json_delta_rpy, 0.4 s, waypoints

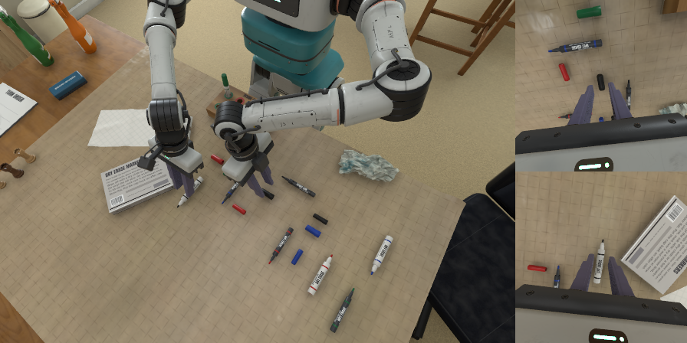R 627 68 921, 25 2 -97, 5 -100 0, 32. L 495 246 924, -2 24 -97, -100 -5 1, 32. Camera 698 436 1598, -31 -31 -90, -61 79 -7

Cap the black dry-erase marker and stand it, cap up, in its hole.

{"right": {"position": {"x": -0.8, "y": 1.0, "z": -36.0}, "rotation": {"roll": 0.1, "pitch": 0.1, "yaw": -0.1}}, "left": {"position": {"x": 0.1, "y": 0.8, "z": -38.7}, "rotation": {"roll": 0.5, "pitch": -0.5, "yaw": 0.0}}}
